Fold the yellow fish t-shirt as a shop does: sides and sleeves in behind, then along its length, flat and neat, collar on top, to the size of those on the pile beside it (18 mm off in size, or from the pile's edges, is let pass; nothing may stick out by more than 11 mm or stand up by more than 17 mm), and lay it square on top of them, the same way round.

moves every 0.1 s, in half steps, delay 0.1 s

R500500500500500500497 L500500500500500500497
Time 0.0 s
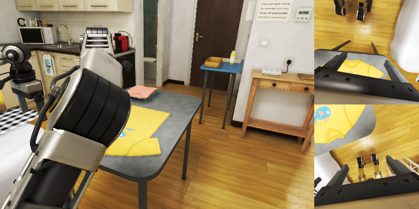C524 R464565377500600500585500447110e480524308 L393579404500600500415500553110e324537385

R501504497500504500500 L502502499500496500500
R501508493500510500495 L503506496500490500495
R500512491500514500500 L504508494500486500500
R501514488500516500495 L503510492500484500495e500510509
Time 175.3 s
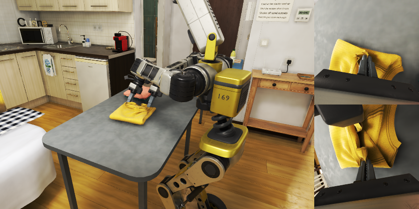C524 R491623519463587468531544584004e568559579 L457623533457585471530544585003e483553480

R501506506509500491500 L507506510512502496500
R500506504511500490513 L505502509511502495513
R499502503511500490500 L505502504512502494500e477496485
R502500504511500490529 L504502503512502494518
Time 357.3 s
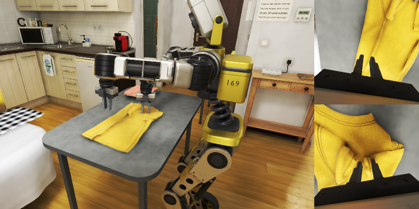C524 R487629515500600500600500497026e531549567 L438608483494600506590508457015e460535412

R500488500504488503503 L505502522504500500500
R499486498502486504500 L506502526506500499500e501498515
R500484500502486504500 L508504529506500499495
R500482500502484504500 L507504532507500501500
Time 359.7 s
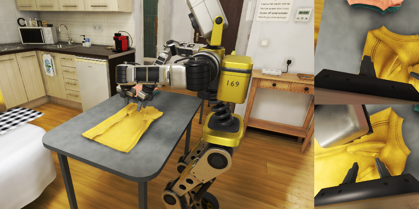C524 R479622511470594514547502588050e524539561 L456624533494593536590520462000e471552445

R496516497503492501500 L500520504
R497518499502494499500 L502520504
R497518499502494499500 L501518502
R497514499503494501500 L500516500
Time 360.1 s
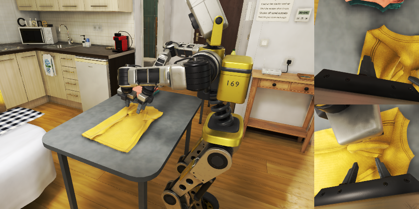C524 R478626510470594514542500591050e523541560 L456628534494593536590521462000e472554447

R497512499503496501500 L500514500502500499500
hold
R500502500500498500500 L500502500500500500500
hold
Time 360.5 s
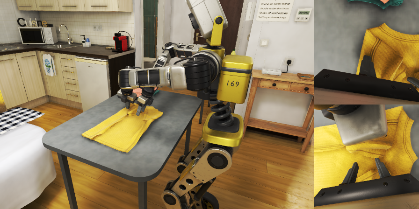C524 R478628510469594515540499592050e523542560 L456630534494593537590521462000e473556447

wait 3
L500502500
hold
hold
L500502500
hold
L501504502
hold
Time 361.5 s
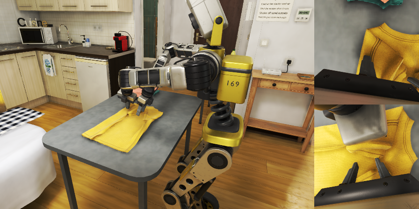C524 R478628510469594514539499592050e523542560 L456631534494593537590521462000e473556447

L498502501
L496502502
L495502503
L493502504
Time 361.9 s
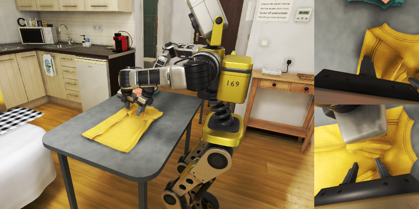C524 R478628510469594514539499592050e523542560 L456631534494593536590520462000e473556447

L491502505
L493502504
L493502504
L495502503
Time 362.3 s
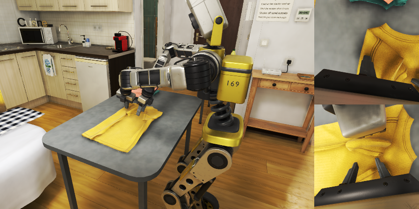C524 R478628510469594514539499592050e523542560 L454631535494593536590520462000e474557449

hold
hold
hold
R498508501
R498514501
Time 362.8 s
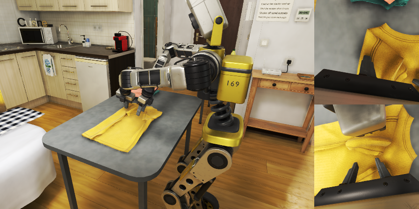C524 R478628510469594514539499592050e523542560 L454631535494593537590520462000e474557449

R500516500
R502512499
R507506496499502498500
R513502495497502495500
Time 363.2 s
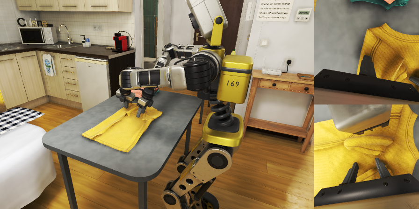C524 R479631510469594514540499592050e522544559 L454631535494593536590520462000e474557449

R515502495499500494500
R515502495499500494500 L498504501
R516500492496500493500
R518500491496500493500 L500502500
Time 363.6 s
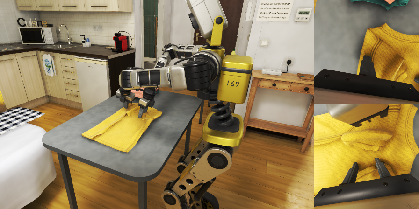C524 R482631509474596513540499592050e523544559 L454631535494593537590520462000e475557449

R519500493496500493500
R521502492496500493500
R521502492496500493500 L500504500
R520502490496500493500e499496498
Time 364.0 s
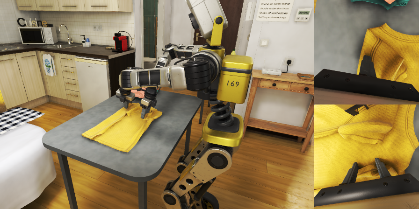C524 R486631507479597510540499592050e523544560 L454631535494593537590521462000e474557449

R521500489496500493500e500496500
R522502491495500491500e500498500
R522502491495500491500
R522500491495500491500
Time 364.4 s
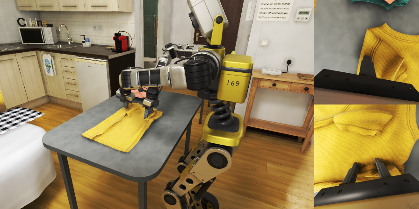C524 R491632505485599507540499592050e523543560 L454631535494593537590521462000e475557449

R524500490495500491500
R526502489497500490500
R526502489497500490500
R526502489495500491500
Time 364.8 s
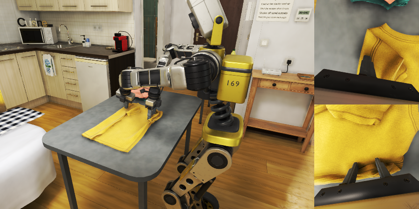C524 R497632502492600505540499592050e523544560 L454631535494593537590521462000e475557449

R526502489495500489500
R526500489495500489500
R526500489495500491500
R526500489495500491500
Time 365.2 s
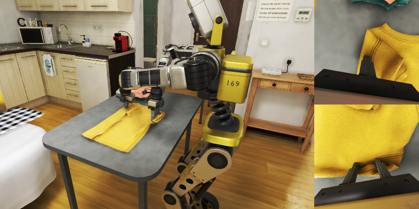C524 R503632499500600500540500592050e524545561 L454631535494593537590521462000e475557449

R526500489495500489500
R526500489495500491500
R526500489495500491500
R526500489495500491500
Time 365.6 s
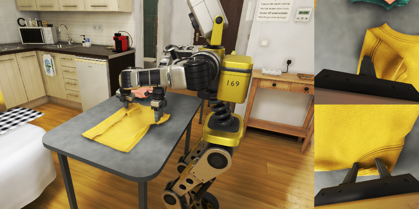C524 R508632497506600497540500592050e524546561 L454631535494593537590521462000e475557449

R526500489496500493500
R525500487498500492500
R526500489498500492500
R524500490496500493500
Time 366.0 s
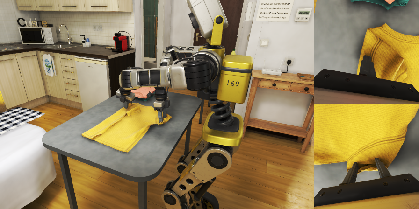C524 R514632495511599495540500592050e524547561 L454631535494593537590521462000e475557449

R524500490496500493500
R523500488496500493500
R524500490496500493500
R524500490496500493500
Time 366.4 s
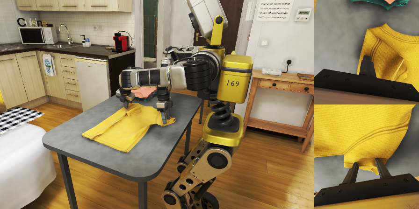C524 R519631492516598492540500592050e525549561 L454631535494593537590521462000e475557449

R522500491496500493500
R520500490496500493500
R519500493496500493500
R521500492497500495500
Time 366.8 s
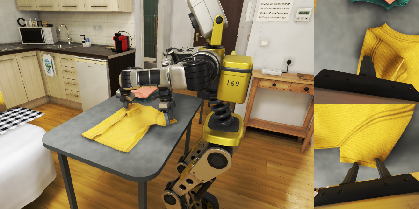C524 R524631490522597490540501592050e525550561 L454631535494593537590521462000e475557449

R521500492497500495500
R519500493497500495500
R514500493497500495500
R514500493497500495500
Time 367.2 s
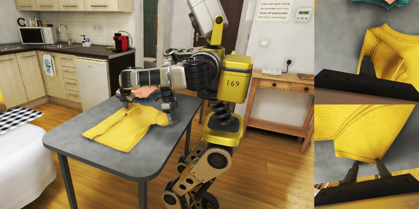C524 R528631489525596488540501592050e525552561 L454631535494593537590521462000e475557449

R514500493497500495500e495498496
R513498495498500496497e496494497
R506488499501504497500e500494500
R499476503502508499496
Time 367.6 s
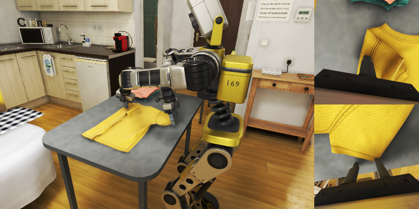C524 R530630487528595487541501591047e525551561 L454631535494593537590521462000e475557449

R496466506504510498500
R496460506504512498497
R496464505504512498500
R496472506504508498500
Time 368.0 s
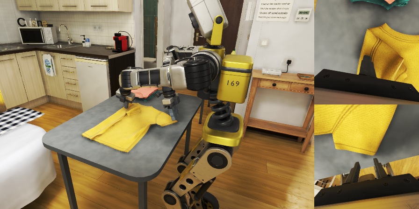C524 R529622489528595487548498587040e526546563 L454631535494593537590521462000e475557449

R497484504501504497500
hold
hold
hold
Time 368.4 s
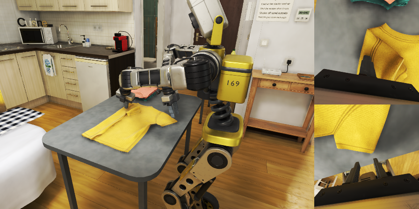C524 R529620489528595487550497587040e527545564 L454631535494593537590521462000e475557449

hold
R500498500503510501500 L500500500
R498498501505518502500 L500496500
R498498501505522502500 L500492500
R499498503505524502500 L500488500
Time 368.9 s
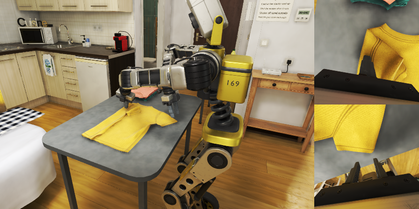C524 R529620489526596487559495580040e527545564 L454630535494593536590520462000e474556449

R499498503506524504500 L500486500
R499498503508526503500 L499486498
R498498501507526501500 L499486498
R498498501507526501500 L499484498
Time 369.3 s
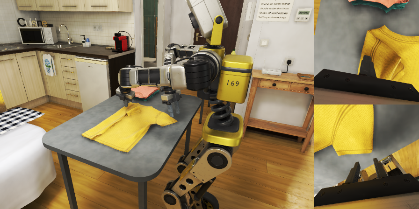C524 R529620490522597487574492567040e528544565 L454627535494593536590521462000e473554448

R499498503508528503500 L502484499
R499498503508530503500e499494498 L501486497500502500500
R499498503507530501500 L501486497
R499500503507530501500 L500486496498502501510
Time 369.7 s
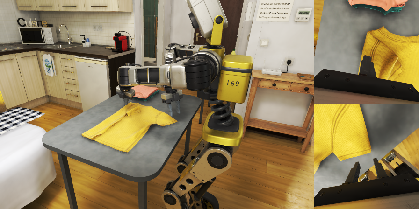C524 R528619490518598488587490549040e528543565 L454624534495593537590521461000e472552447

R501500502508532503500 L502488495496502502506
R501500502508532503500 L503490492496504502508
R499500503508532503500 L505490488496506500500
R499500503508532503497 L506488486494508501503
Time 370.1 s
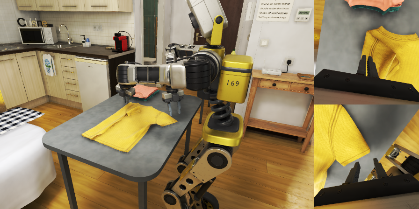C524 R528619491514599490596489526040e528544565 L454621533495594534588520458006e471550446

R499500503508532503500 L507488483495508503500
R499500503510534502500 L508490480495506503500
R499500503510534502500e492498493 L509490478494506501500
R500500504508534503500 L511490478494506501505
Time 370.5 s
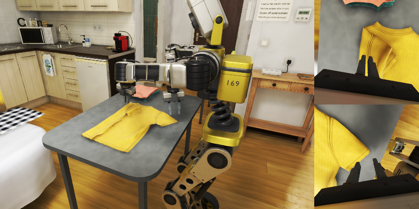C524 R528619491510599494599490500037e527544564 L456619528495595530586520452008e469547443

R500500504506534504500 L511490477494506501500
R501502502504532503500 L512492476494508501500
R499504503504532503500 L512492476494508501500
R499504503504532503500 L511494477495506503505
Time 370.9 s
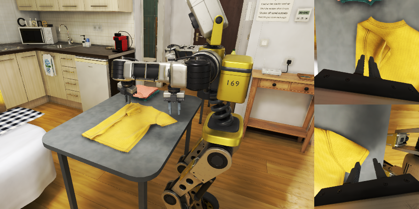C524 R528620492506600496596493472037e527546564 L459616523495596526582519446018e467544439

R499504503504532503500 L511496478495506503500
R501506502504532503500 L510498479494506501500
R501508502502530504500 L510498484494508501500
R501508502501530502500 L509498487494508501503
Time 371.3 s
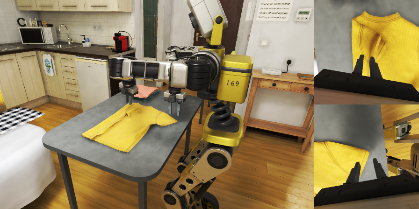C524 R528621492504600497588495452037e528549564 L461616519495597523579518442018e466542437

R499508503503530501500e500506500 L507500487496508502500
R499510503504530503500 L507500487496508502500
R499510503504528503500 L507500487496508500500
R501510502504528503500 L508500489497508499500
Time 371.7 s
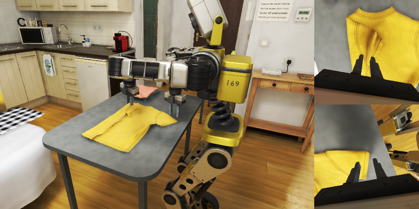C524 R528623493502600498575497434037e528551564 L462616516495598520576517437021e465541436

R498510501504528503500 L507502492498506501500
R500510500501526502500 L505502493498506501503
R501512502501520502500 L505502493498508501500
R501514502501514502500 L505502493498506501500
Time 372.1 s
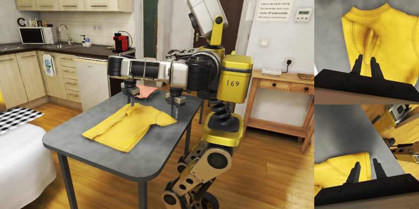C524 R528625493500600500561500421037e529555564 L464616514496598519572516433024e465541435

R500516500501510502500 L505502493498506501500
R500516500500508500500 L504502494497506499500
R500518500500506500500 L504502494497504499500
R500520500500504500500 L504504494498504501500
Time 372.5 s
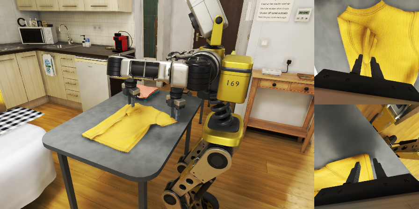C524 R528629493499600500555500417037e530558564 L465617513496598518569515430024e465541434

R500520500500504500500
R500518500500506500500 L503502496500504500500
hold
hold
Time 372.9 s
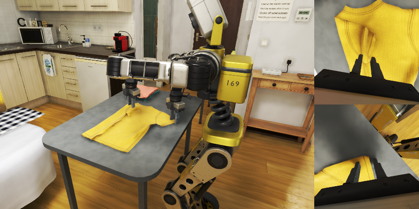C524 R528632493499600500553500415037e531560564 L465617512496598517567515428024e465541434

R500500500
hold
L501502502
R500502500 L508506507497500499500
R500502500501500497500 L515510512495500498500
L522514516494500496500
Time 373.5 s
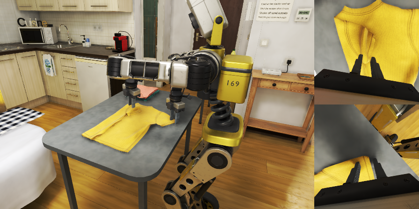C524 R528632493500600500553500415037e530560563 L467618513497599516567514428024e466542436

R500502500500500500495 L526518516494500496500
L526522516491500496500
R502502499500500500496 L523526515491500496500
L519528511492500497500
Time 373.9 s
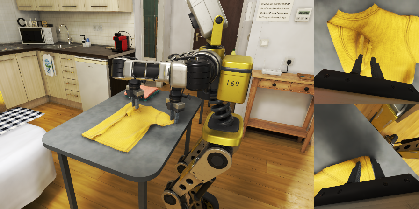C524 R528632493500600500553500415029e530560563 L472622516500600510568507427024e469545443

R500502500499500498494 L514528506495500498500
L509524504
R500502500500500500496 L505522502
L504520500
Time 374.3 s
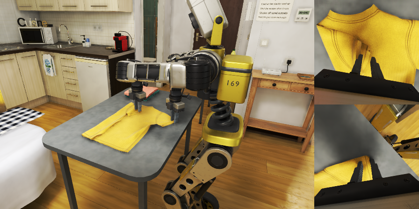C524 R528632493500600500553500415019e530560563 L475628518501600507568504427024e471549446

L503516501
hold
hold
R500502500500500500496 L498500501499500498496
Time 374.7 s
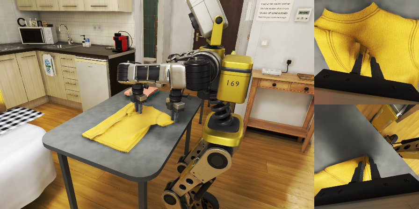C524 R528632493500600501553500415019e530560563 L475631518501600507568504427024e472550447

hold
L500500500500500500500
hold
R502502499499500498497 L499500498500500500493
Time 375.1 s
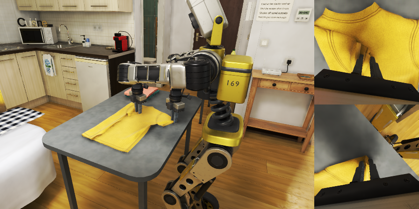C524 R528632493500600501553501415015e530560563 L475631518502600507568504427020e472550447

hold
hold
hold
R500502500500500500497 L500500500500500500496
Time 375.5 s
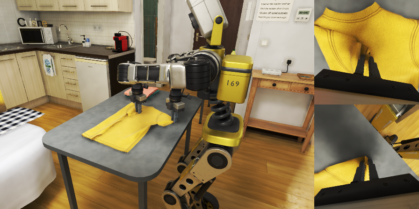C524 R528632493501600501553500415013e530560563 L475631518502600507568504427013e472550447

hold
hold
hold
R500502500498500501495 L500500500500500500495
R500502500498500501495
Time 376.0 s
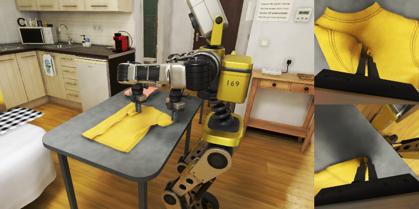C524 R528632493500600500553500415004e530560563 L475631518502600507568504427002e472550447

hold
hold
hold
R500502500500500500490
hold
